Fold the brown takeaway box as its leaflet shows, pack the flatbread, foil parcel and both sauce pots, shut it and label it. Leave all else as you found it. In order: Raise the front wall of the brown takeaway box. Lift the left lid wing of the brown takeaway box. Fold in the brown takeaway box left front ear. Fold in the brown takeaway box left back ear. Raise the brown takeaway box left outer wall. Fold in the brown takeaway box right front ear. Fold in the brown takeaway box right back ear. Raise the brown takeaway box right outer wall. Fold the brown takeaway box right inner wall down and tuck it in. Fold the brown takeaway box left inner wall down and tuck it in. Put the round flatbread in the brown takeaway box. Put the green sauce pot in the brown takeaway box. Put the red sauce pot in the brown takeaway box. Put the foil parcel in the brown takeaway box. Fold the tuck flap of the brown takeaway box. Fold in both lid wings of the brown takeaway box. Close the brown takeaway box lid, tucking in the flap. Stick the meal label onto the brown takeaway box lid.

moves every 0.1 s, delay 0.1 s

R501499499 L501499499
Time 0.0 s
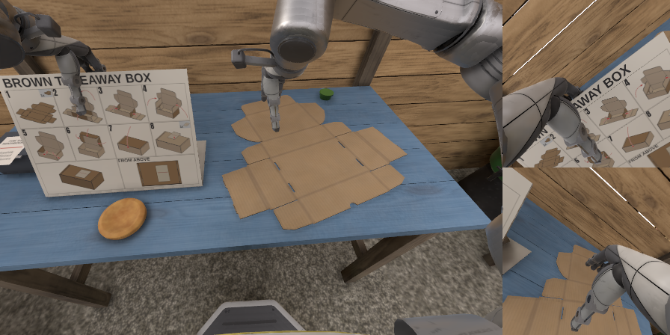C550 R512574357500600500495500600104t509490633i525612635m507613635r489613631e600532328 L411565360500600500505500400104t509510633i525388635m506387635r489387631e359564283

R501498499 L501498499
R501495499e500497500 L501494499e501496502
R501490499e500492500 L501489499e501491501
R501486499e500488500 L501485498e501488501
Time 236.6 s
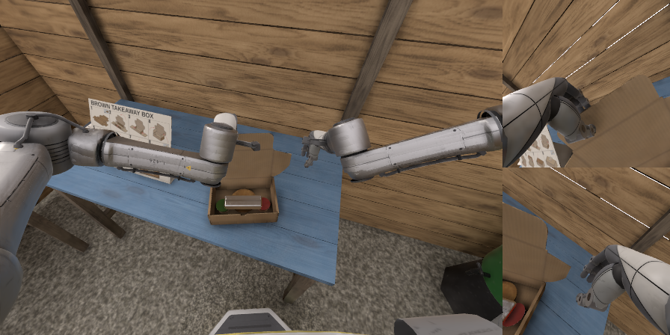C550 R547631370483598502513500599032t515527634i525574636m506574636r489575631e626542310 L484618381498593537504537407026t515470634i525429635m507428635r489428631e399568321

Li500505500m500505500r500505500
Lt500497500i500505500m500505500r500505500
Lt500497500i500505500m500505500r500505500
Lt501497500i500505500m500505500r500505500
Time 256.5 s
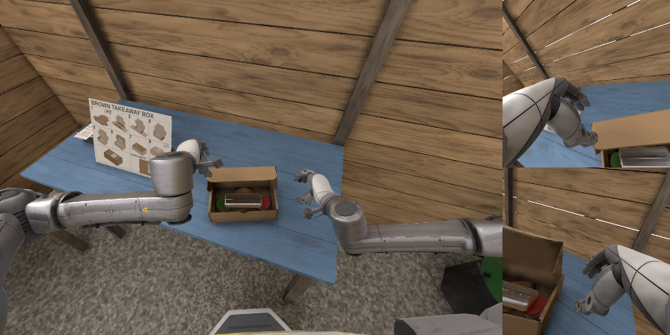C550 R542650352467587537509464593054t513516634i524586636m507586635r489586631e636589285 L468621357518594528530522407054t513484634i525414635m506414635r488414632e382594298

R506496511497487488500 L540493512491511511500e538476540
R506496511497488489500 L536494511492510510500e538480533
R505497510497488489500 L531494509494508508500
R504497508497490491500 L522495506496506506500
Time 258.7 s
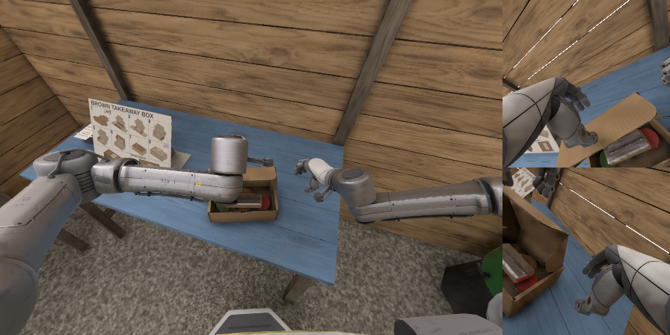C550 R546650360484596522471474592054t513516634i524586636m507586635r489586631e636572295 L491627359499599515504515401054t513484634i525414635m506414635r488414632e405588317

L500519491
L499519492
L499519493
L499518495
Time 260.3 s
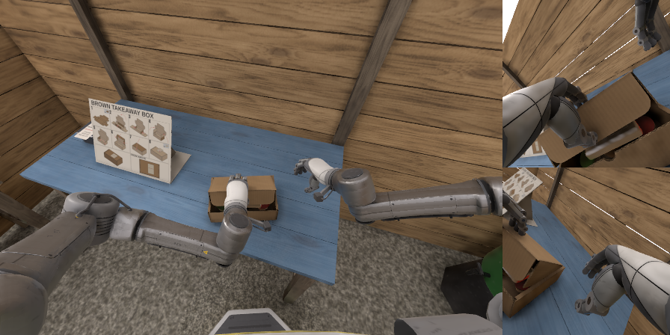C550 R546650360484596522471474592054t513516634i524586636m507586635r489586631e636571295 L492657352498588548504548413055t513484634i525414635m506414635r488414632e407610304

L501513491
L503510489501500500500
L504506487502500500500t501493500i500503500r500503500
L504503488t501491499i500506500m500504499r500501500
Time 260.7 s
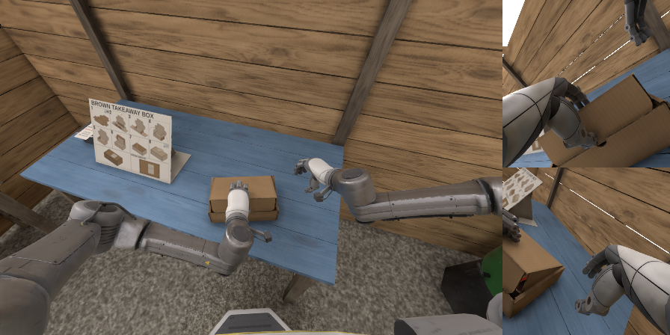C550 R546650360484596522471474592054t513516634i524586636m507586635r489586631e636572295 L493663347497585552504552415059t513486634i525411635m506411636r488413632e409614301

L502501491501501500500t501492499m500505499
L500501494t500493499i500507500r500501499
L499500497500500500500t500494500
Lt500494500
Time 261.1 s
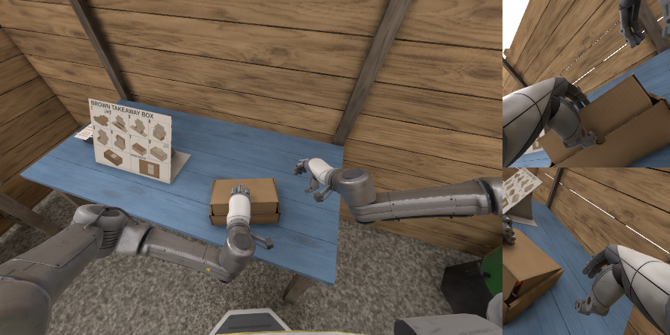C550 R546650360484596522471474592054t513516634i524586636m507586635r489586631e636572295 L494663344498585553503553415057t513484634i525412636m506411635r488414631e410616299

hold
L499501498499500500500t500493499
L499505495496500500500t500493499e500499501
L500510491494500499500t500494499
L500513490493500499500t499497500
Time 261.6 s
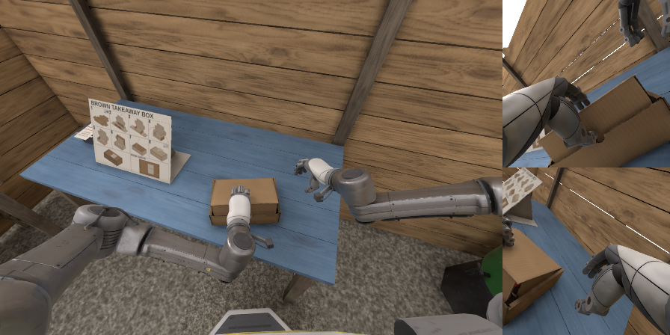C550 R546650360484596522471474592054t513516634i524586636m507586635r489586631e636572295 L494664344497586551503551414053t513481634i525412636m506412635r488414631e410616299

L499515491493500500500t499498500i499504500m500503500
L499515493495500500500t500497500i499505500m500504500e501502498
L499512494t499505501i500499500m500501501r500499501
L499508496499500500500m500501500
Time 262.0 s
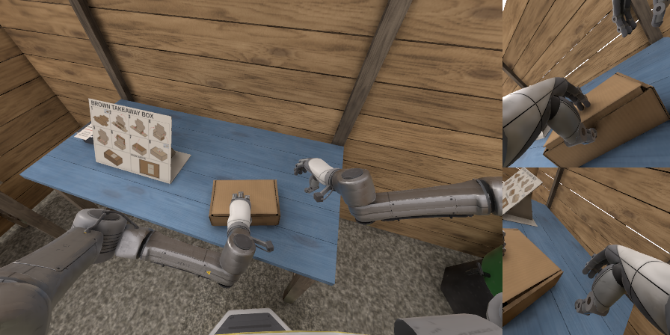C550 R546650360484596522471474592054t513516634i524586636m507586635r489586631e636572295 L494671340498590543504543410047t514478634i524416636m506413635r488414631e410618297

Lt499506500
Lm500503500
L499499499500500500500
Lm500504500
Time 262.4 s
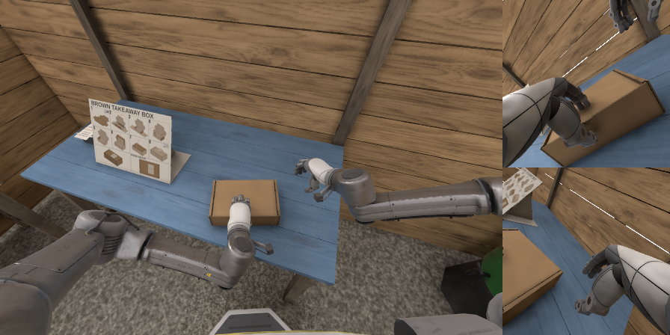C550 R546650360484596522471474592054t513516634i524586636m507586635r489586631e636572295 L494673339498590543504543410055t513484634i525414636m506412636r488413632e410619297

R498499500 L499499499m500504499
L499499499499500499500
R498498499 L499501498m500503499
hold
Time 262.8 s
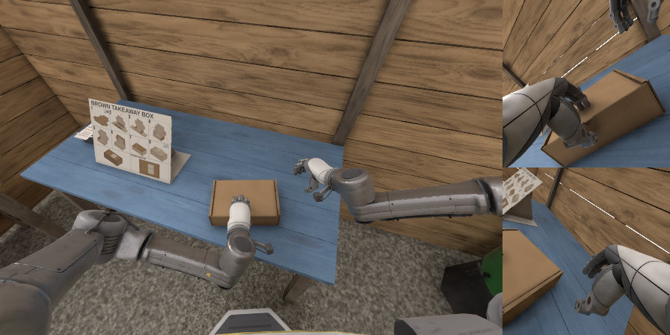C550 R546650361484596522471474592054t513516634i524586636m507586635r489586631e636572295 L494672339498591542504542409054t513484634i525414636m507414635r488413632e410619296

hold
Lm500504500
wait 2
Rt500502500i500498500m500498500r500497500 L497489493m500505500
Rt501506500i500494500m500494500r500494500 L495477487
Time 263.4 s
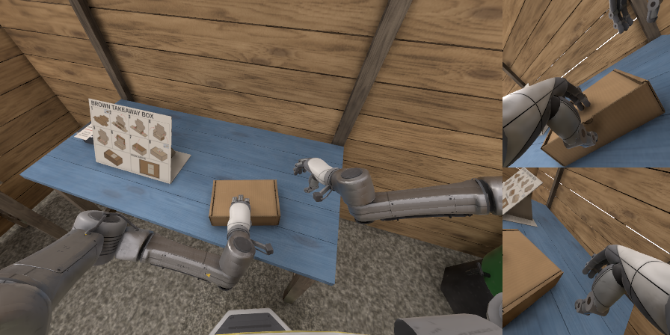C550 R546650360484596522471474592054t513516634i524586636m507586635r489586631e635572295 L494672339498591542504542409053t513484634i525414636m507415635r488413632e410619296

Rt501509500i500491500m500491500r500491500 L490468486m500499500e488491503
Rt500501500i500499500m499500500r500495500 L486466487m500497500e486488505
Rt500507499i500496499m499499500r500495500 L487472490e488490503
Rt500499500i500498500m500499500r500498500 L490481494
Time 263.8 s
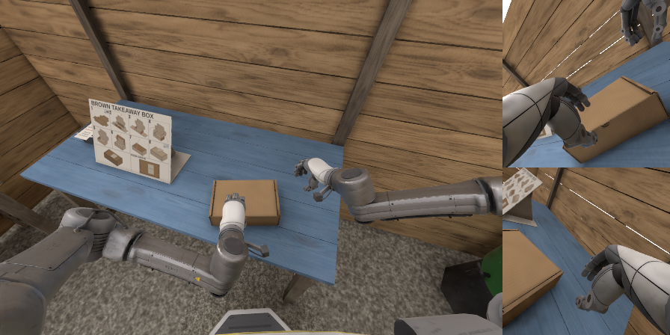C550 R546650360484596522471474592042t514522634i524580636m506580635r489578632e636572296 L489659333499591542504542409053t513484634i525414636m507415635r488413632e405616297

Rt500503500i500495500m500495500r500497500 L495490497m500499500
Rt500502500i500497500m500496500 L498496499
Rt500503500m500496500
Rt500505500i500497500m500499500
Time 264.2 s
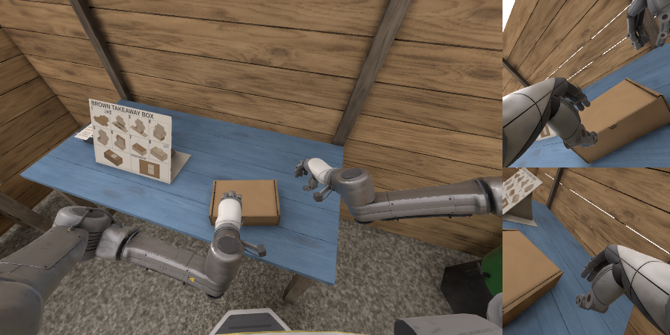C550 R546650360484596522471474592034t514525634i524575635m506576635r489575631e636572295 L488656332498591542504542409054t513484634i525414636m507414635r488413632e402615297

Rt501514497i500491498m500497499
Rt500500501i501500500m500499500
Rt500505499i500498499m500497499 Lt499503501i499496501m499505498r500502499
Rt500511497i499495499m500496499 Lt498511502i497487502m499519488r500516494
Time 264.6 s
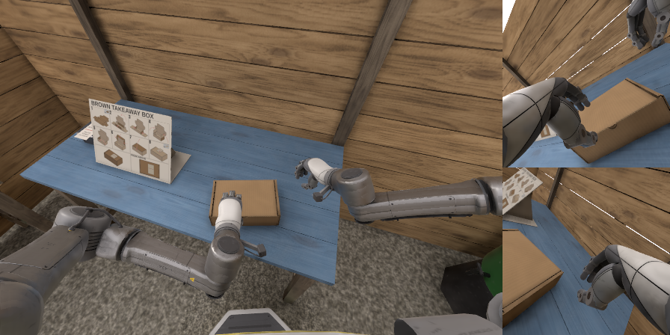C550 R546650360484596522471474592024t516532633i525571634m506574635r489575631e636572295 L488656332498591542504542409054t513484634i525414636m507414635r488413632e402615297

Rt502522493i498488497m500493498 Lt497519501i495481501m499533469r500537475
Rt501518494m500495499 Lt497520499i494482499m501532455r500539455
Rt500509496 Lt498515497i494487496m501516462r499525453
Rt498502499i500499500 Li496493498m501505478r500508469
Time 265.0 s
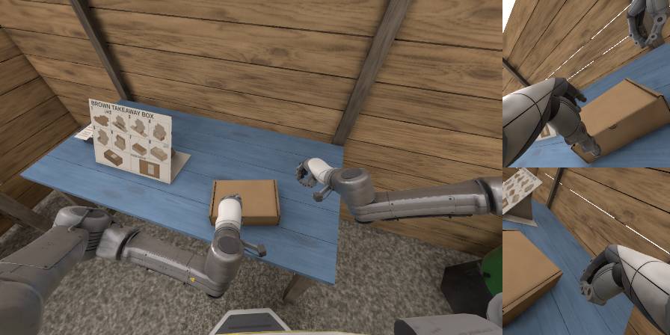C550 R546650360484596522471474592000t519550628i523562632m506567633r489575631e636572295 L488656332498591542504542409067t509505635i519393636m506451596r487455596e402615297

Rt498502499 Lm500501491r501501488
Rt498502499 Lr501500494
Rt498502499i500498499 Lr501499495
Rt496479506i501511503m500506502r500499500
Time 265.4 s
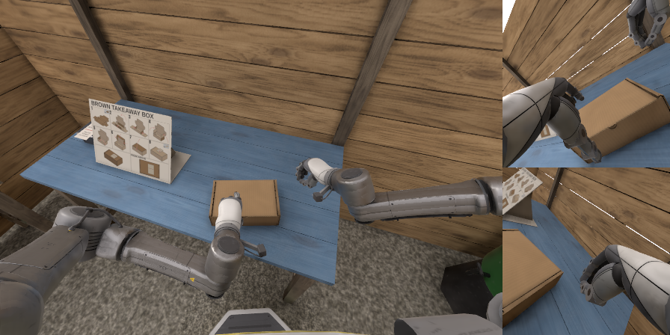C550 R546650360484596522471474592000t519550628i523562633m506567633r489575631e636572295 L488656332498591542504542409073t509510633i516388634m506453581r489457574e403615297

Rt496477506i501512503m500507502r499500500
hold
Lt500499501i500502501
L498499500500500501500t501493501i500508501
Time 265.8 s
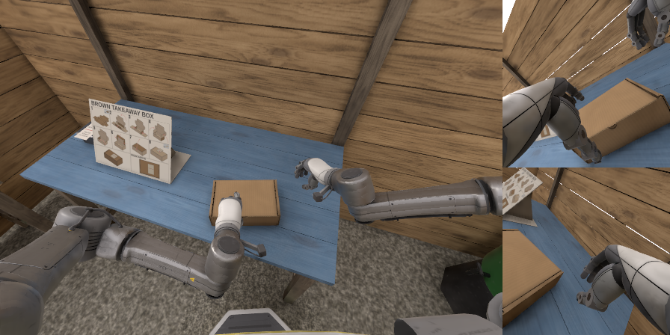C550 R546650360484596522471474592029t515528634i524573635m506574635r488575631e636572295 L488656332498591542504542409073t509510633i516388634m506453581r489457571e403615297

Rr501500500 L497497502499500502500t502489501i500511501
L497496504498500502500i500510500
L497495504498500502500
L497496503499500502500i500505499
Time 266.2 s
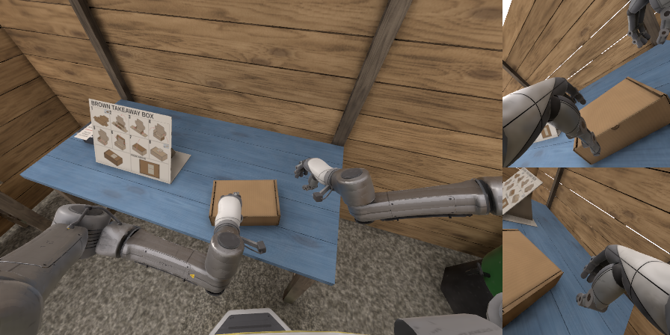C550 R546650360484596522471474592031t515527634i524574635m506574635r489575631e636572295 L487655333496591540503540409058t510501635i516400636m506453581r489457571e402614298

Lt500498498i500508500
Lt501494499i500510500
Lt501491500i500511500
Lt502490500i500511500
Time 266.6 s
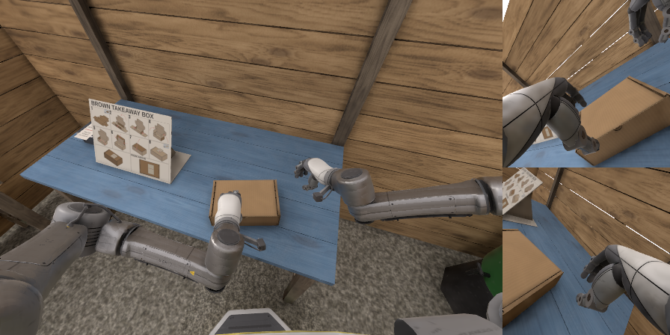C550 R546650360484596522471474592031t515527634i524574635m506574635r489575631e636572295 L486654334495592539502540408047t511494634i516410635m506453581r489457571e402613299

Lt502489500i500511500
Lt502489500i500505500 B501502500
Lt502491500i500505500 B504507500
Lt501492500 B507515499
